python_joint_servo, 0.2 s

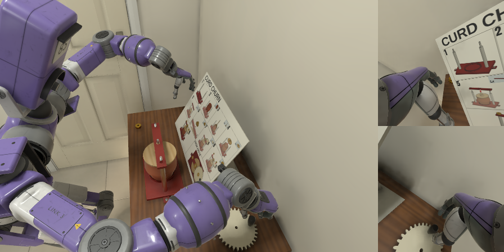R joints 122 47 -89 69 74 -58 26, 693 -303 84, -3 0 -100, 100 1 -3, 45, tips 15 16 124, 23 77 125, 6 77 125, -10 40 66. L joints 142 55 -102 105 65 -84 81, 586 275 159, -1 0 -100, -86 -51 1, 86, tips 15 3 125, 24 -97 125, 6 -97 126, -10 -41 66. Torso joints 321. Base. Camera 431 -579 740, 15 72 -68, 98 -21 0
right.servo_j([2.134, 0.821, -1.549, 1.211, 1.297, -1.010, 0.452])
right.gripper.move(0.045)
right.move_thumb(0.015, 0.016, 0.124)
right.move_index(0.023, 0.077, 0.125)
right.move_middle(0.006, 0.077, 0.125)
right.move_ring(-0.010, 0.040, 0.066)
left.servo_j([2.484, 0.959, -1.783, 1.826, 1.138, -1.468, 1.406])
left.gripper.move(0.086)
left.move_thumb(0.015, 0.003, 0.125)
left.move_index(0.024, -0.097, 0.125)
left.move_middle(0.006, -0.097, 0.126)
left.move_ring(-0.010, -0.041, 0.066)
torso.move(0.321)
base.move(0.000, 0.000, 0.000)

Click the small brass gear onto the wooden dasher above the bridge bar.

right.gripper.move(0.046)
right.move_thumb(0.015, 0.017, 0.124)
left.servo_j([2.428, 0.989, -1.778, 1.738, 1.129, -1.292, 1.189])
left.move_index(0.024, -0.097, 0.126)
left.move_ring(-0.010, -0.041, 0.065)
